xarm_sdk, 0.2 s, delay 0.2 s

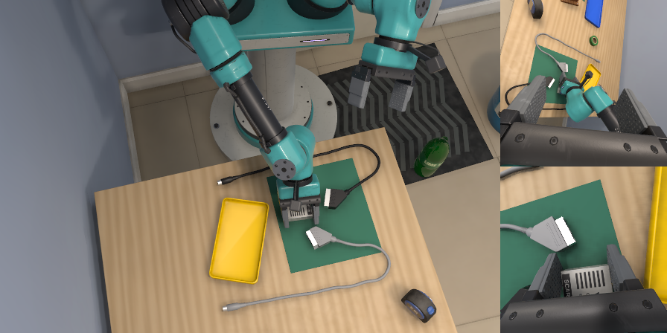R 739 29 26, 64 4 -77, 7 -100 1, 60. L 629 174 375, 74 -25 -63, 15 -85 51, 94. Camera 1165 -47 1358, -39 -3 -92, 5 100 -5
right.set_servo_cartesian([739.3, 29.1, 26.0, 179.4, -40.0, 4.3])
right.set_gripper_position(541)
left.set_servo_cartesian([629.0, 174.4, 375.0, 140.7, -35.9, 35.6])
left.set_gripper_position(850)

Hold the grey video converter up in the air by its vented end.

right.set_servo_cartesian([743.8, 26.0, 50.9, 181.3, -40.3, 1.6])
right.set_gripper_position(451)
left.set_servo_cartesian([634.3, 172.1, 363.9, 142.0, -37.9, 32.9])
left.set_gripper_position(597)
